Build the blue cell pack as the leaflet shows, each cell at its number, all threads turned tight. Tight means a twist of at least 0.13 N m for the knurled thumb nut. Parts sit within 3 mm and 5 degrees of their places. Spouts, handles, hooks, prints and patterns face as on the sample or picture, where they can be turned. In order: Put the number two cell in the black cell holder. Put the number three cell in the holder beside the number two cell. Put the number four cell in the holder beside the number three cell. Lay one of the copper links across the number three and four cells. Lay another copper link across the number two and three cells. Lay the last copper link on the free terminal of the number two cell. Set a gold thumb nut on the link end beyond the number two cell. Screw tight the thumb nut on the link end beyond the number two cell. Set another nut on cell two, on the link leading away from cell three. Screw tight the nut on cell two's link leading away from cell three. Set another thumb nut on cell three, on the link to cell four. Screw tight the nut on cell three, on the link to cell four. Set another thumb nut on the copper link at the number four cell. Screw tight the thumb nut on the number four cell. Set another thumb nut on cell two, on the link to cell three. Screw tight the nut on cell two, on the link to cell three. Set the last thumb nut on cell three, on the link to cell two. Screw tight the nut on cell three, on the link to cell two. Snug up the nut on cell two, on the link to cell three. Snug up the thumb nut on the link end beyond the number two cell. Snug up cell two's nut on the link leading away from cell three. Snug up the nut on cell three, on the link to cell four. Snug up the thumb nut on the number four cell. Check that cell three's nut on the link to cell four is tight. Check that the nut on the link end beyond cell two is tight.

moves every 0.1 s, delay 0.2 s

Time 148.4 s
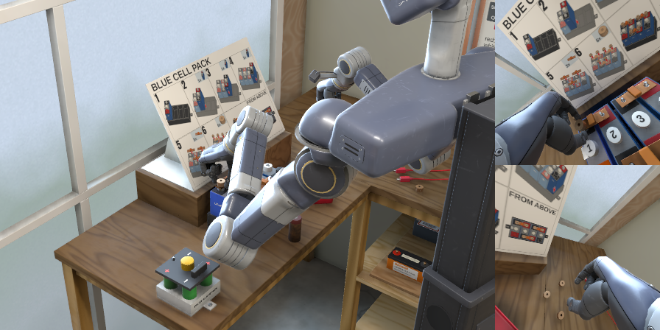C531 R562728693500600501466500594016t515525624i516569625m507543574r490540566l479539560e618716620 L489735612500600500581500441012t516472623i515435625m507455570r490458562l478459556e498717526

Lt497487497i502514496
Li502514496
Lt497487496i503514495
Lt497486496i504515495
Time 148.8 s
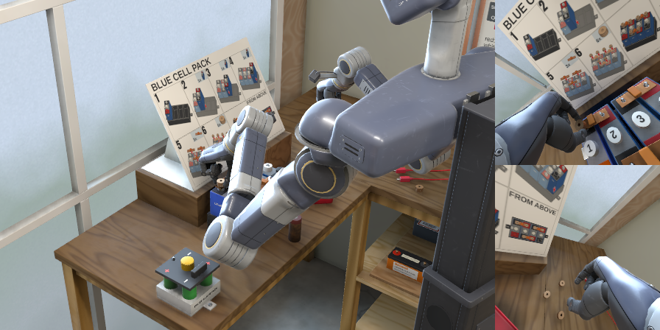C531 R562728693500600501466500594016t515525624i516569625m507543574r490540566l479539560e618716620 L489735612500600500581500441007t516469623i515439625m507455570r490458562l478459556e498717526

Lt497485496i504515495
Lt498484497i504515495
Lt499484497i503516495
Lt501484497
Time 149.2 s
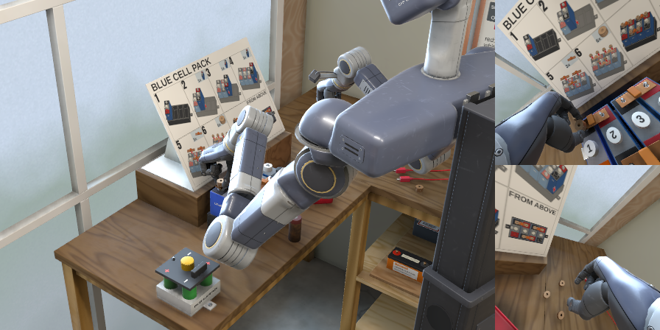C531 R562728694500600501466500594016t515525624i516569625m507543574r490540566l479539560e618716620 L489735612500600500581500441006t511468623i520439626m507455570r490458562l478459556e498717526

Li499516495
Lt496500500i503501500
Lt495502500i504499500
Lt497504500i502497499
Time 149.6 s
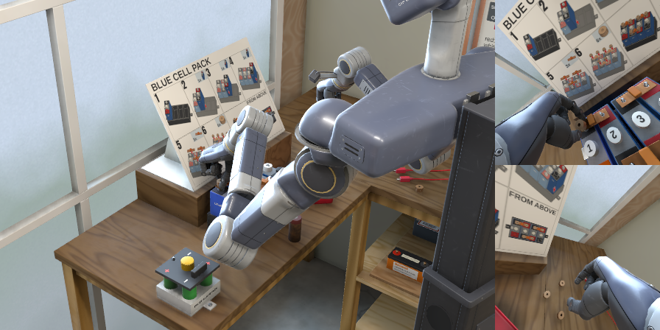C531 R562728693500600501466500594016t515525624i516569625m507543574r490540566l479539560e618716620 L489735612500600500581500441000t505464623i526443625m507455570r490458562l478459556e498717526

Lt503506500i497494499
Lt510507500i491493500
Lt515506500i487494500
Lt512503500i490498500
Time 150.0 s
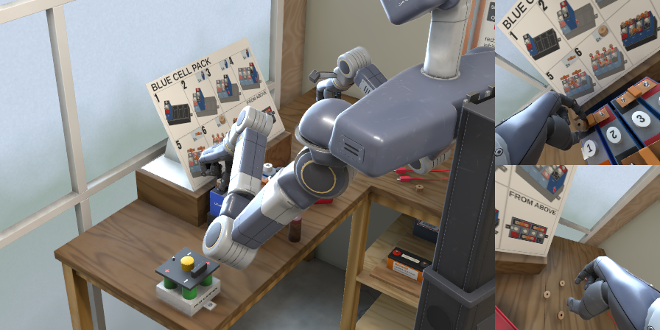C531 R562728693500600501466500594016t515525624i516569625m507543574r490540566l479539560e618716620 L489735612500600500581500441006t503469624i527439625m507455570r490458562l478459556e498717526

Lt507496499i495505499
Lt502488498i500512498
Lt501484497i502516497
Lt497487497
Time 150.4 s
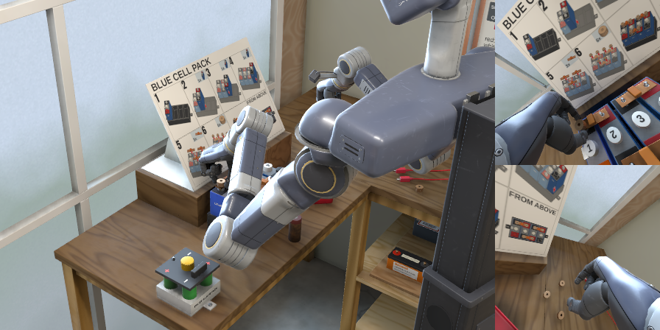C531 R562728693500600501466500594016t515525624i516569625m507543574r490540566l479539560e618716620 L489735612500600500581500441012t517472623i516436625m507455570r490458562l478459556e498717526

Lt497487496
Lt497487496i503514495
Lt497486496i504515495
Lt497485496
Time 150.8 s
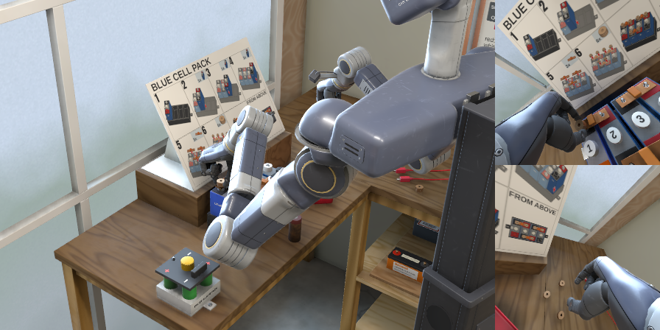C531 R562728694500600501466500594016t515525624i516569625m507543574r490540566l479539560e618716620 L489735612500600500581500441007t515469624i516439626m507455570r490458562l478459556e498717526

Lt498484496i504515495
Li502516495
Lt501484497i501516495
Lt502484497
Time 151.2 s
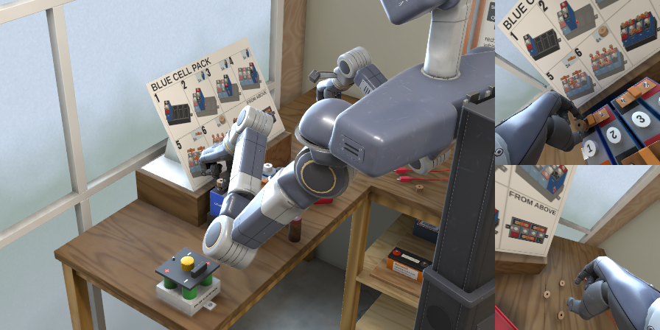C531 R562728693500600501466500594016t515525624i516569625m507543574r490540566l479539560e618716620 L489735612500600500581500441004t509467624i522440626m507455570r490458562l478459556e498717526

Lt496498500i502502499
Lt495501500i504499499
Lt496503500i504498499
Lt501505500i500496500
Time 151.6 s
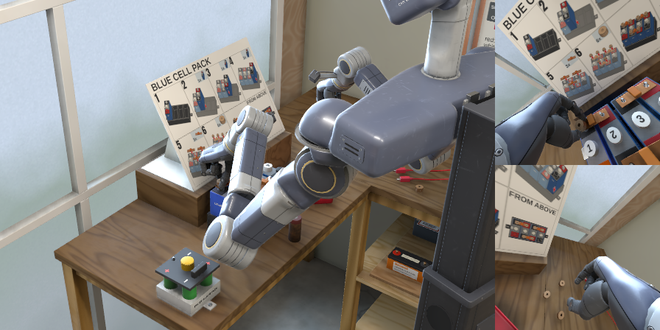C531 R562728693500600501466500594016t515525624i516569625m507543574r490540566l479539560e618716620 L489735612500600500581500441000t504464624i526443626m507455570r490458562l478459556e498717526

Lt507507500i493494500
Lt513507500i487494500
Lt514505500i488496500
Lt510499499i493502499
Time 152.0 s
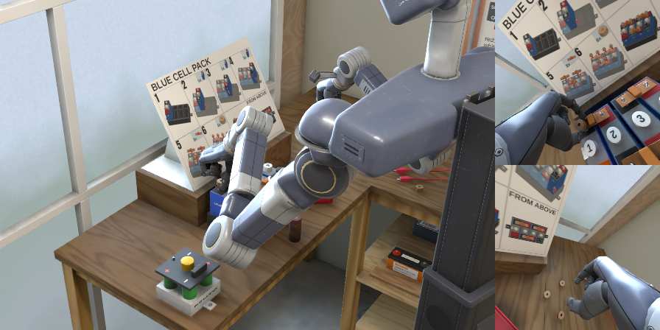C531 R562728693500600501466500594016t515525624i516569625m507543574r490540566l479539560e618716620 L489735612500600500581500441009t506470624i525437625m507455570r490458562l478459556e498717526

L500500499t504491498i498509498
Lt501485497i501515497
Lt497486497i502515497
hold
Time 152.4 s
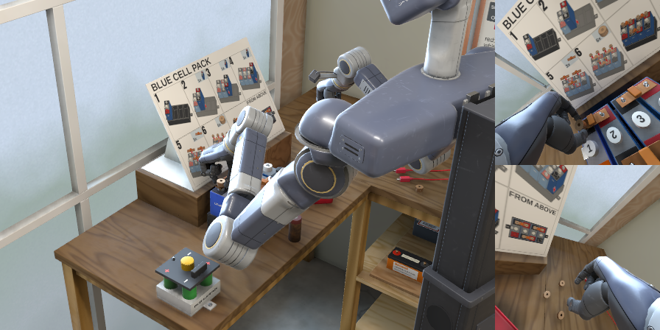C531 R562728693500600501466500594016t515525624i516569625m507543574r490540566l479539560e618716620 L489735612500600500581500441008t517470623i515438624m507455570r490458562l478459556e498717526

Lt497487496i503514495
Lt497486496i504514495
hold
Lt497484496i504515495
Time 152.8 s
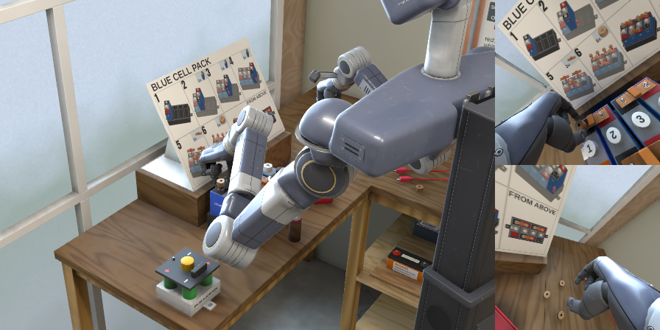C531 R562728694500600501466500594016t515525624i516569625m507543574r490540566l479539560e618716620 L489735612500600500581500441007t515469624i516439625m507455570r490458562l478459556e498717526

Li503515495
Lt499483497
Li500515495
Lt497497500i503503500
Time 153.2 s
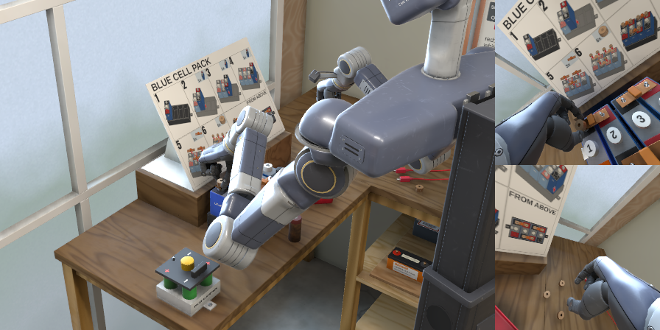C531 R562728693500600501466500594016t515525624i516569625m507543574r490540566l479539560e618716620 L489735612500600500581500441004t508467623i523441625m507455570r490458562l478459556e498717526

Lt496500500i504501500
Lt496502500i504499500
Lt498504500i501497500
Lt504507500i495494500
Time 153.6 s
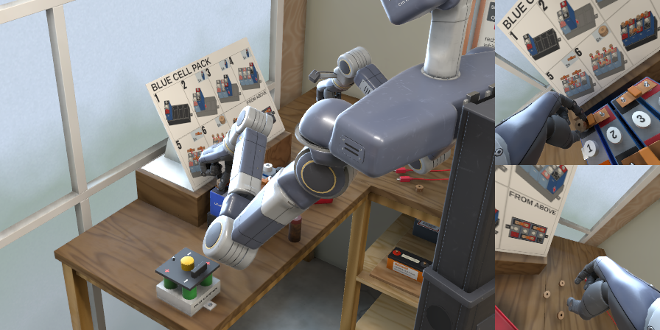C531 R562728693500600501466500594016t515525624i516569625m507543574r490540566l479539560e618716620 L489735612500600500581500441001t504465624i528442626m507455570r490458562l478459556e498717526

Lt511508500i489493500
Lt515506500i487495500
Lt511501499i491499499
Lt506494499i496506499
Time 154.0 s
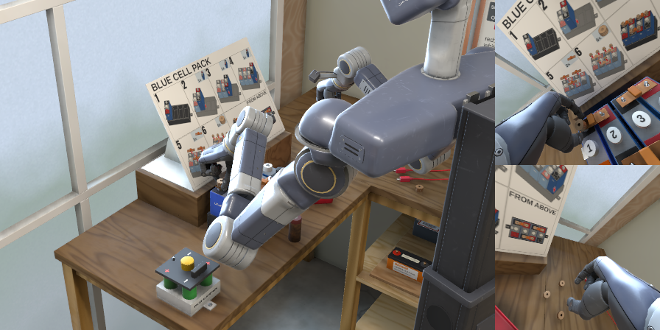C531 R562728693500600501466500594016t515525624i516569625m507543574r490540566l479539560e618716620 L489735612500600500581500441011t509472624i522436625m507455570r490458562l478459556e498717525

Lt502487497i501513497
Lt501485497i502515497
Lt497487497i502514496
Li502514496
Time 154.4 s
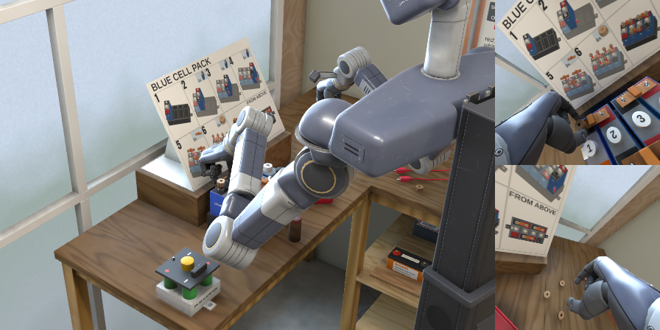C531 R562728693500600501466500594016t515525624i516569625m507543574r490540566l479539560e618716620 L489735612500600500581500441007t517469623i516439625m507455570r490458562l478459556e498717525

Lt497487496i503514495
Lt497486496i504514495
Lt497485496i504515495
Lt498484496i504515495
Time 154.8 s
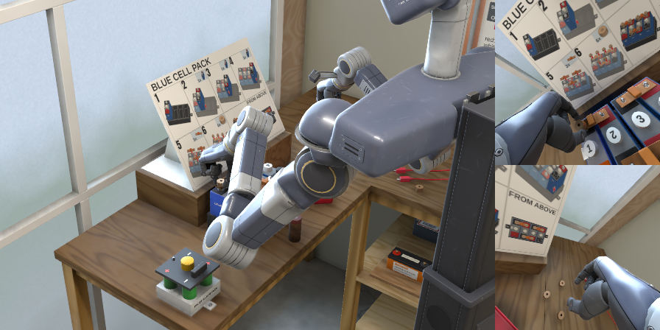C531 R562728694500600501466500594016t515525624i516569625m507543574r490540566l479539560e618716620 L489735612500600500581500441007t515469624i516439625m507455570r490458562l478459556e498717526

Lt499484497i503515495
Lt501484497i501516495
Lt503484497
Lt496499500i502502500
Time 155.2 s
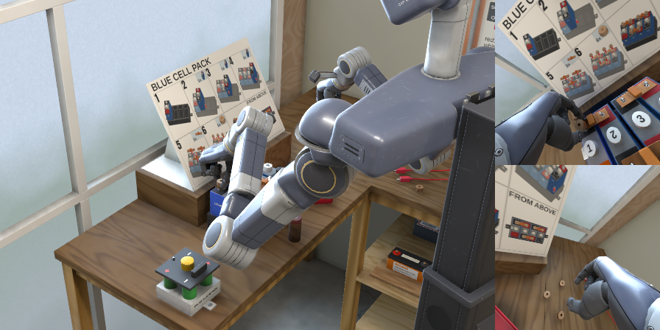C531 R562728693500600501466500594016t515525624i516569625m507543574r490540566l479539560e618716620 L489735612500600500581500441004t508467623i524441625m507455570r490458562l478459556e498717526

Lt495502500i504499500
Lt496503500i503498500
Lt502506500i499495499
Lt509507500i492493500
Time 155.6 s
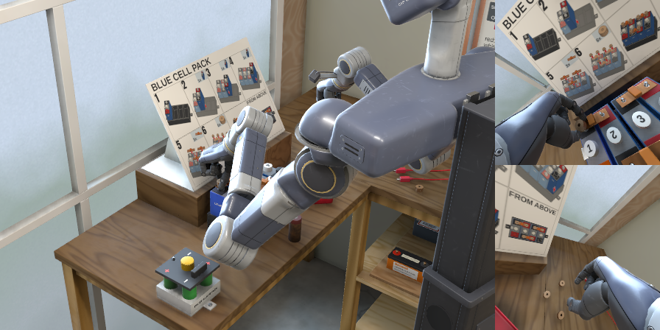C531 R562728694500600501466500594016t515525624i516569625m507543574r490540566l479539560e618716620 L489735612500600500581500441001t502465624i528442626m507455570r490458562l478459556e498717526

Lt514507500i487494500
Lt513503500i489497500
Lt508497499i494503499
Lt503490498i499511498
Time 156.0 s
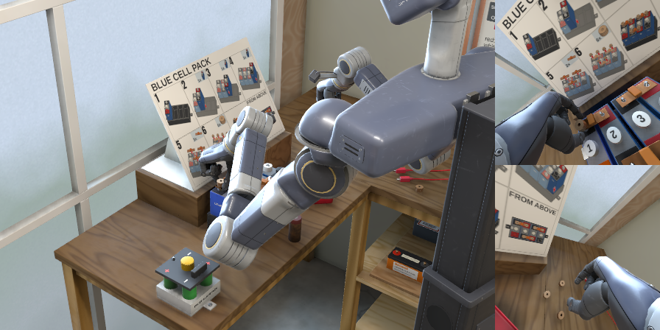C531 R562728693500600501466500594016t515525624i516569625m507543574r490540566l479539560e618716620 L489735612500600500581500441012t512472624i519435625m507455570r490458562l478459556e498717525

Lt501485497i502515497
Lt497487497i502515497
Lt497487497i502514496
Lt497487496i502514495
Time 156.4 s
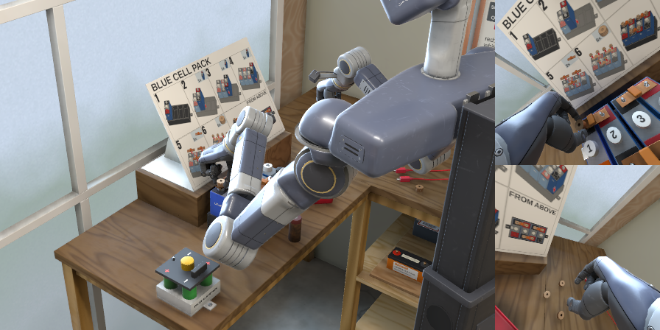C531 R562728693500600501466500594016t515525624i516569625m507543574r490540566l479539560e618716620 L489735612500600500581500441007t517469623i516439625m507455570r490458562l478459556e498717525

Lt497486496i503514495
Lt497485496i504514495
Lt497484496i504515495
Lt498484496i503515495
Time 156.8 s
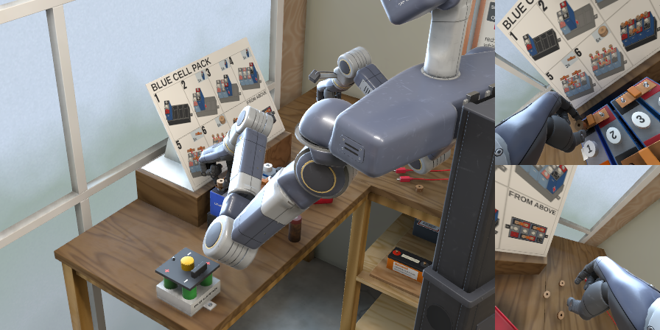C531 R562728694500600500466500594016t515525624i516569625m507543574r490540566l479539560e618716620 L489735612500600500581500441007t513469624i517439626m507455570r490458562l478459556e498717526

Lt500484497i502516495
Lt502484497
Lt497498500i504503499
Lt496501500i504500500
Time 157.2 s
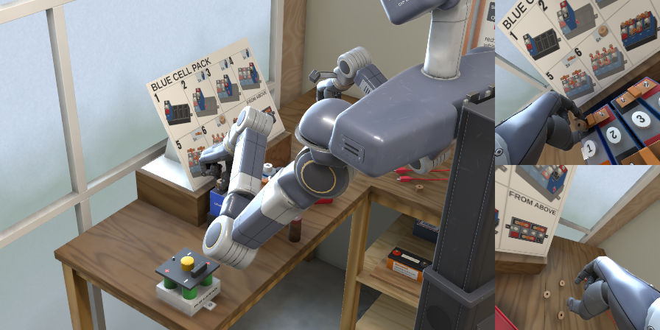C531 R562728694500600501466500594016t515525624i516569625m507543574r490540566l479539560e618716620 L489735612500600500581500441002t506466624i525442626m507455570r490458562l478459556e498717526

Lt496502500i504499500
Lt499504500i500496500
Lt505507500i494494500
Lt512507500i488493500
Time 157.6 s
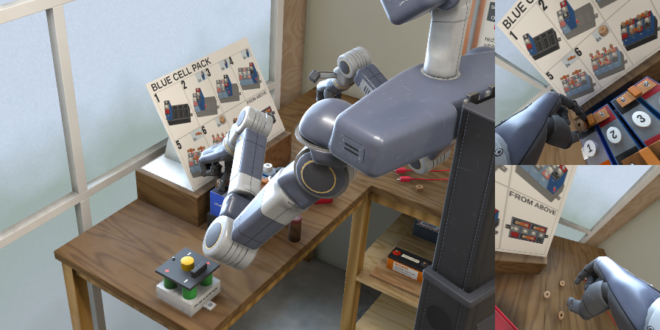C531 R562728693500600501466500594016t515525624i516569625m507543574r490540566l479539560e618716620 L489735612500600500581500441002t502466624i530442626m507455570r490458562l478459556e498717525

Lt514506500i487495500
Lt511500499i492500499
Lt505493498i497508498
Lt501486497i501514497
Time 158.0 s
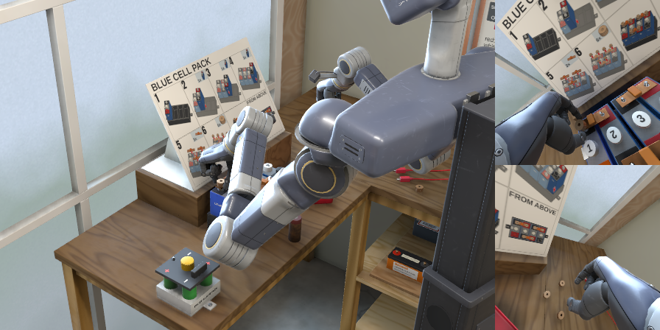C531 R562728693500600501466500594016t515525624i516569625m507543574r490540566l479539560e618716620 L489735612500600500581500441013t514473624i517435625m507455570r490458562l478459556e498717525

Lt500485497i502515497
Lt497487497i502514496
Li503514496
Lt497487496i504514495
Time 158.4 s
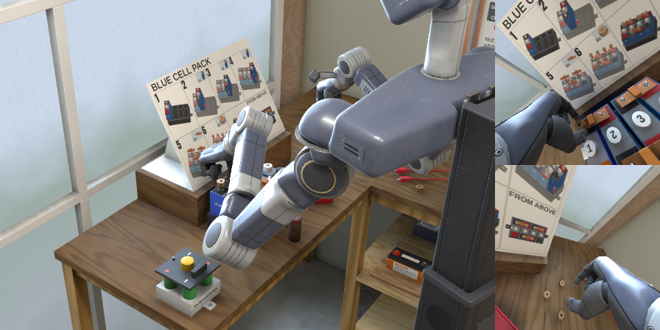C531 R562728693500600501466500594016t515525624i516569625m507543574r490540566l479539560e618716620 L489735612500600500581500441007t517469623i515439625m507455570r490458562l478459556e498717525

Lt497486496
Lt497485496i503515495
Lt498484497i503515495
Lt499483497
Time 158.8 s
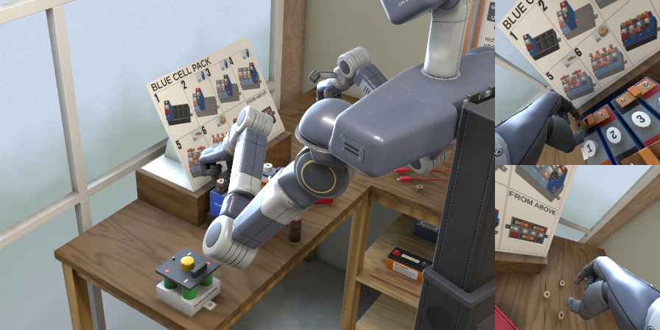C531 R562728694500600501466500594016t515525624i516569625m507543574r490540566l479539560e618716620 L489735612500600500581500441006t512469623i519439625m507455570r490458562l478459556e498717526

Li501516495
hold
Lt497500500i504502500
Lt495502500i504499500
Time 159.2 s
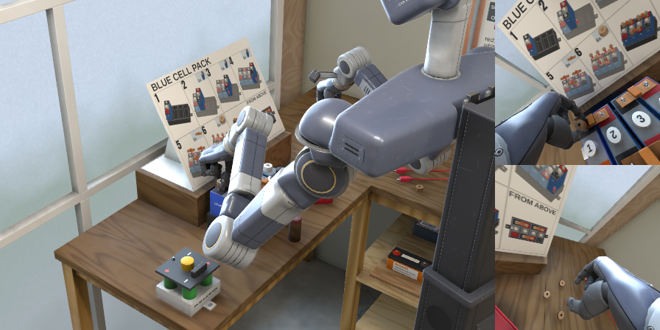C531 R562728693500600501466500594016t515525624i516569625m507543574r490540566l479539560e618716620 L489735612500600500581500441001t505465624i525442626m507455570r490458562l478459556e498717526

Lt497504500i503497499
L501500499t503506500i497494500
Lt510507500i491493500
Lt514506500i486494500
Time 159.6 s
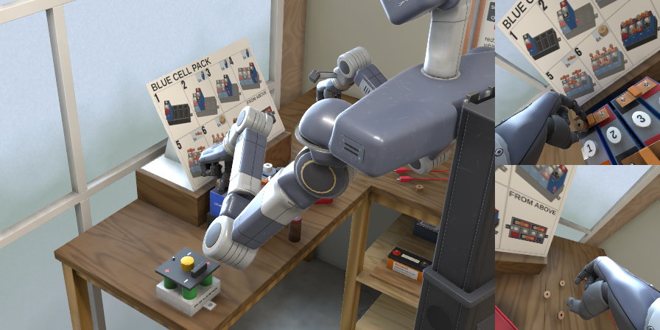C531 R562728693500600501466500594016t515525624i516569625m507543574r490540566l479539560e618716620 L489735612500600500581500441003t501467624i529441625m507455570r490458562l478459556e498717525

Lt512503500i490498500
Lt507496499i495505499
Lt503488498i500512498
Lt501484496i502516496
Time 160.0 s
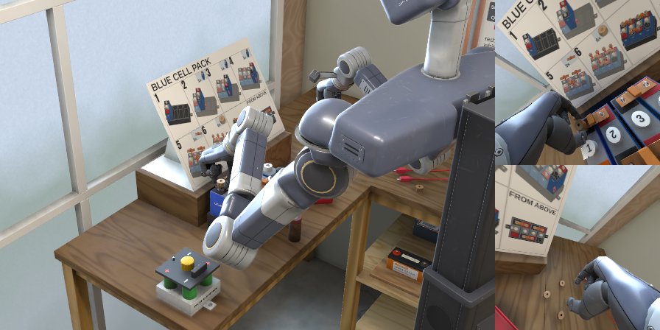C531 R562728693500600501466500594016t515525624i516569625m507543574r490540566l479539560e618716620 L489735612500600500581500441013t516473624i516435625m507455570r490458562l478459556e498717525

Lt497487497
Li502514496
Lt497487496i503514495
Lt497486496i504515495
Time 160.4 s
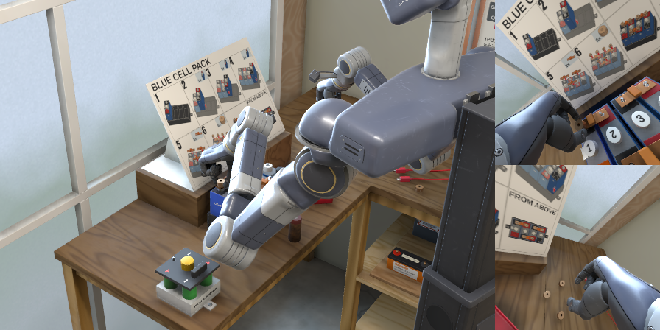C531 R562728693500600501466500594016t515525624i516569625m507543574r490540566l479539560e618716620 L489735612500600500581500441007t516469624i516439625m507455570r490458562l478459556e498717526

Lt497485496
Lt498484496i504515495
Lt499484497i502516495
Lt500484497i501516495
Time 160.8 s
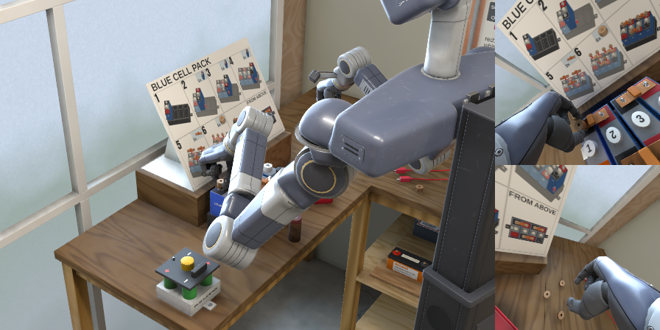C531 R562728694500600501466500594016t515525624i516569625m507543574r490540566l479539560e618716620 L489735612500600500581500441006t512468623i519439626m507455570r490458562l478459556e498717526

Lt502484497
Lt497498500i503502500
Lt496501500i504500500
Lt496503500i504499500
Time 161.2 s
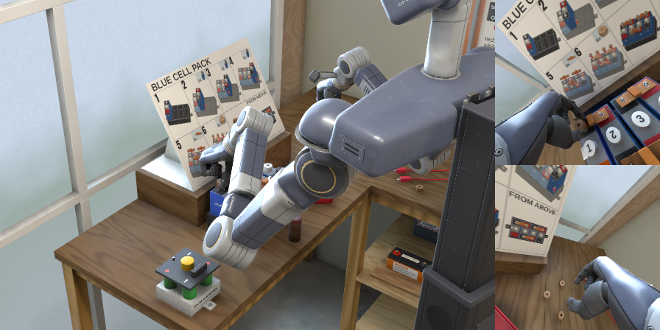C531 R562728694500600501466500594016t515525624i516569625m507543574r490540566l479539560e618716620 L489735612500600500581500441000t505464624i525442626m507455570r490458562l478459556e498717526

Lt501505500i500496499
Lt507507500i493493500
Lt514507500i488493500
Lt514505500i488495500
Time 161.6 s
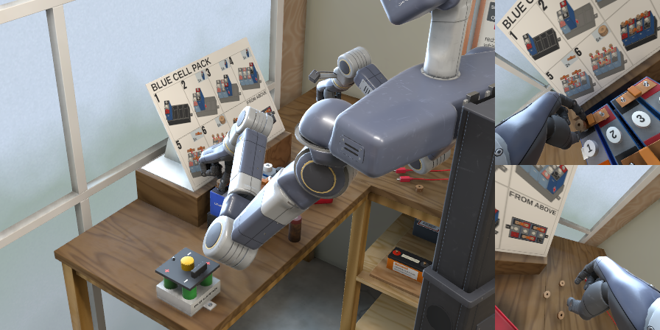C531 R562728693500600501466500594016t515525624i516569625m507543574r490540566l479539560e618716620 L489735612500600500581500441005t502468624i528440625m507455570r490458562l478459556e498717526

Lt509499499i493502499
Lt504491498i498509498
Lt501485497i502515497
Lt497486497i502515497
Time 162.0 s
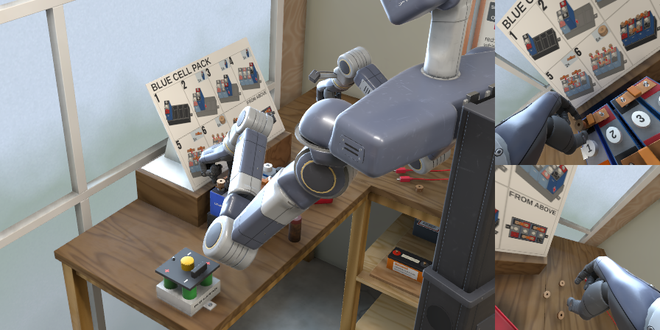C531 R562728693500600501466500594016t515525624i516569625m507543574r490540566l479539560e618716620 L489735612500600500581500441013t517473624i516435625m507455570r490458562l478459556e498717525

Li502514496
Li502514495
Lt497487496i503514495
Lt497486496i504515495
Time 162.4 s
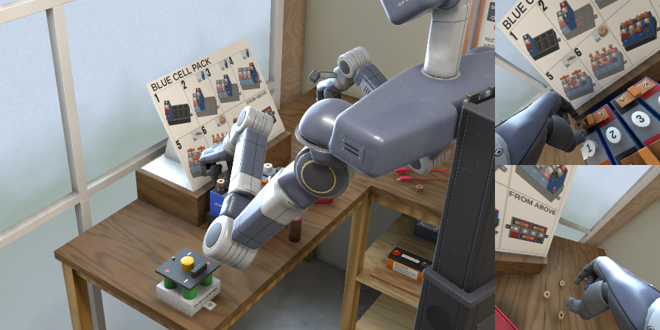C531 R562728694500600501466500594016t515525624i516569625m507543574r490540566l479539560e618716620 L489735612500600500581500441007t515469624i516439626m507455570r490458562l478459556e498717526

Lt497485496i504515495
Lt498484496i503515495
Lt500484497i502516495
Lt501484497
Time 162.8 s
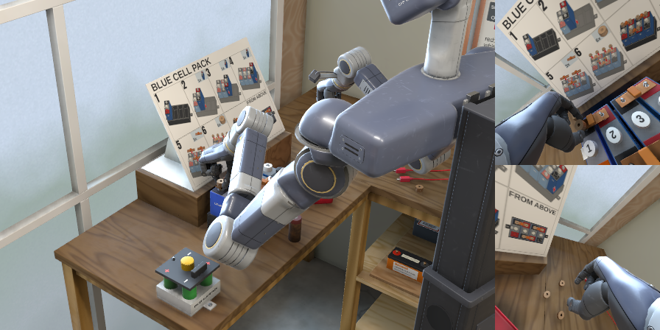C531 R562728694500600501466500594016t515525624i516569625m507543574r490540566l479539560e618716620 L489735612500600500581500441005t510468623i521440626m507455570r490458562l478459556e498717526

Lt496497500i503504499
Lt496500500i503500500
Lt496502500i504499500
Lt499504500i502497500
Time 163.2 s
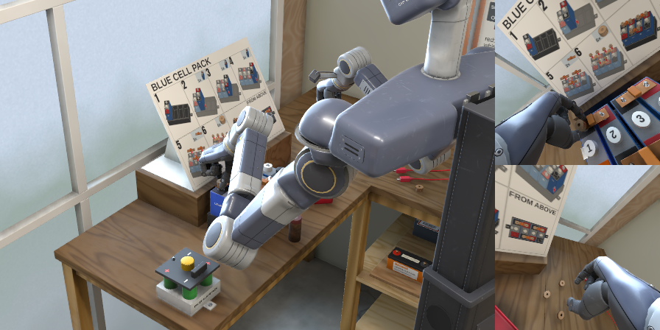C531 R562728693500600501466500594016t515525624i516569625m507543574r490540566l479539560e618716620 L489735612500600500581500441001t504465624i527442625m507455570r490458562l478459556e498717526

Lt504506500i496494500
Lt511507500i489493500
Lt514506500i486495500
Lt511502499i490499499
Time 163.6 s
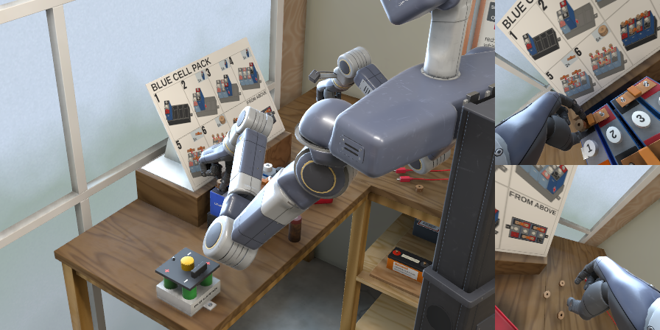C531 R562728693500600501466500594016t515525624i516569625m507543574r490540566l479539560e618716620 L489735612500600500581500441007t504469624i527438625m507455570r490458562l478459556e498717525

Lt506494499i497506499
Lt502487497i501513497
Lt501485497i503516497
Lt497487497i502514496
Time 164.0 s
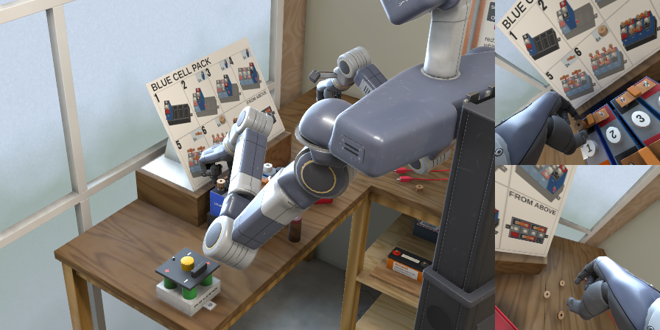C531 R562728693500600501466500594016t515525624i516569625m507543574r490540566l479539560e618716620 L489735612500600500581500441009t517470623i516437625m507455570r490458562l478459556e498717525

Li502514496
Lt497487496i503514495
Lt497486496
Lt497485496i504515495
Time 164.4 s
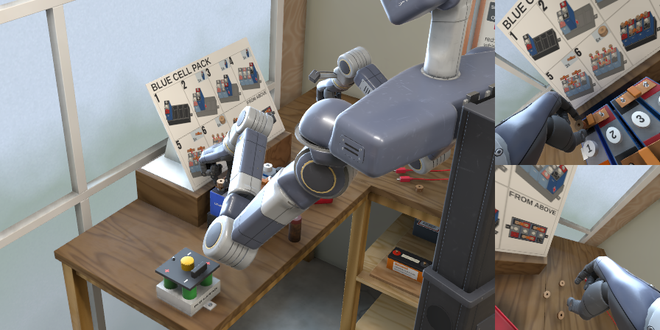C531 R562728694500600501466500594016t515525624i516569625m507543574r490540566l479539560e618716620 L489735612500600500581500441007t515469624i516439626m507455570r490458562l478459556e498717526

Lt498484497i503515495
Lt499484497i503516495
Lt501484497
Lt503484497i499516495
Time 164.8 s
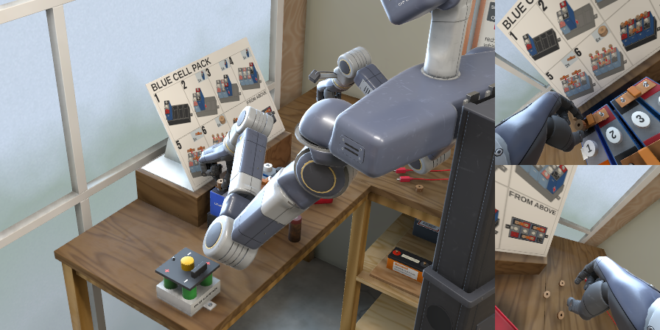C531 R562728693500600501466500594016t515525624i516569625m507543574r490540566l479539560e618716620 L489735612500600500581500441004t509467624i522440626m507455570r490458562l478459556e498717526

Lt497499500i503502500
L500500499t496502500i504499500
Lt497504500i503497500
Lt501506500i498495500
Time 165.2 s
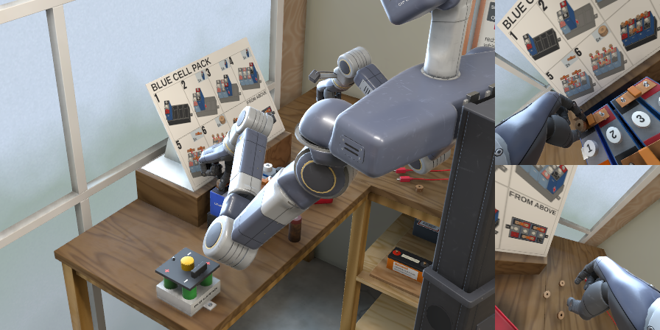C531 R562728693500600501466500594016t515525624i516569625m507543574r490540566l479539560e618716620 L489735612500600500581500441000t504464624i528443626m507455570r490458562l478459556e498717526

Lt508507500i492493500
Lt514506500i487494500
Lt513503499i489497499
Lt508497499i494503499
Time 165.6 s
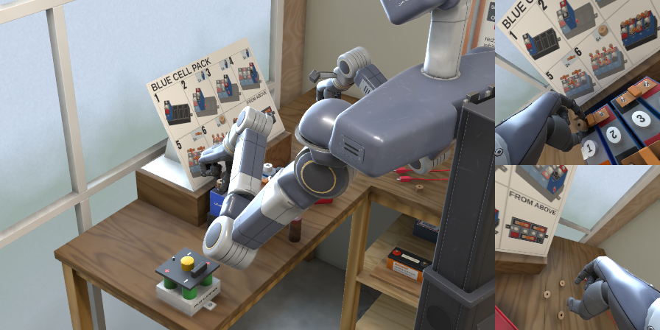C531 R562728693500600501466500594016t515525624i516569625m507543574r490540566l479539560e618716620 L489735612500600500581500441009t507471624i524437626m507455570r490458562l478459556e498717525

Lt503490498i499510498
Lt501485497i501515497
Lt498487497i502515496
Lt497487497
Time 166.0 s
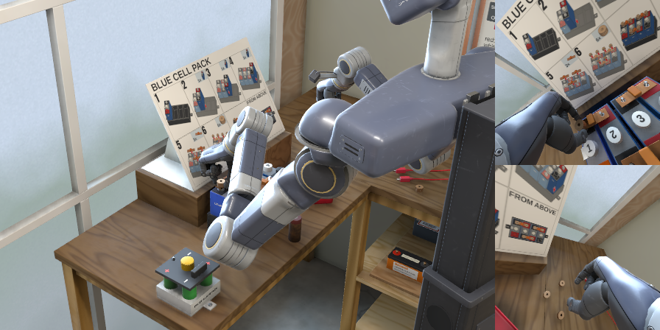C531 R562728693500600501466500594016t515525624i516569625m507543574r490540566l479539560e618716620 L489735612500600500581500441008t517470623i516438625m507455570r490458562l478459556e498717525

Li503514495
Lt497486496i504514495
Lt497485496i504515495
Li504515495
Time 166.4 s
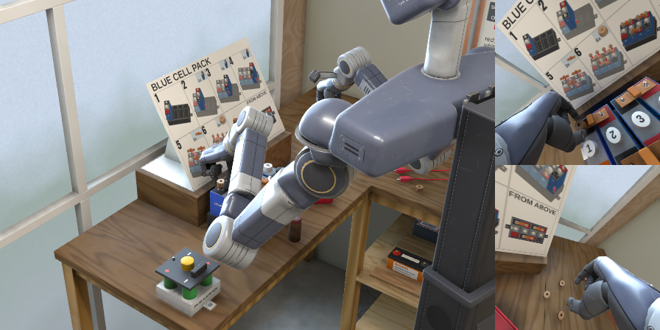C531 R562728694500600501466500594016t515525624i516569625m507543574r490540566l479539560e618716620 L489735612500600500581500441007t515469624i516439625m507455570r490458562l478459556e498717526

Lt499484496i503515495
Lt500484497i501516495
hold
Lt497498500i503503500
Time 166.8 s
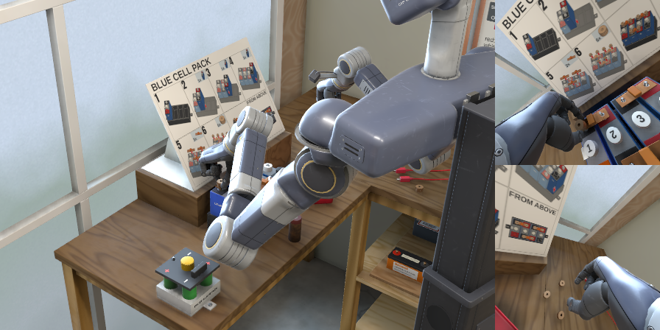C531 R562728693500600501466500594016t515525624i516569625m507543574r490540566l479539560e618716620 L489735612500600500581500441004t508467623i524441625m507455570r490458562l478459556e498717526

Lt496501500i504500500
Lt496502500i505499499
Lt499504500i501496499
Lt505506500i494494500
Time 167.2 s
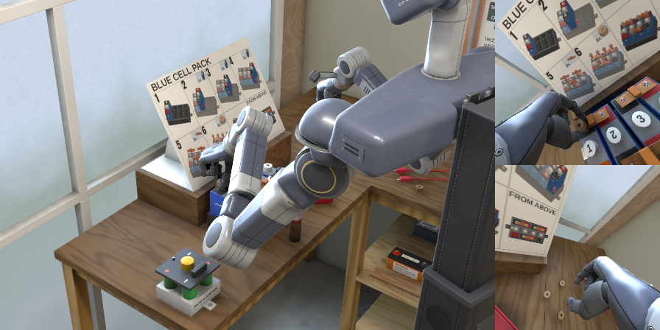C531 R562728693500600501466500594016t515525624i516569625m507543574r490540566l479539560e618716620 L489735612500600500581500441002t503466624i528442626m507455570r490458562l478459556e498717525

Lt512507500i488493500
Lt514505500i487495500
Lt510500499i492500499
Lt505493499i497508499
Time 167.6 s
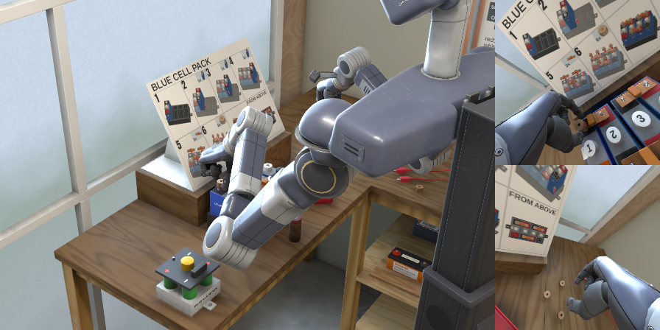C531 R562728693500600501466500594016t515525624i516569625m507543574r490540566l479539560e618716620 L489735612500600500581500441011t510472624i521436625m507455570r490458562l478459556e498717525

Lt502486497i501514497
Lt501485497i502515497
Lt497487497i502514496
Li503514496
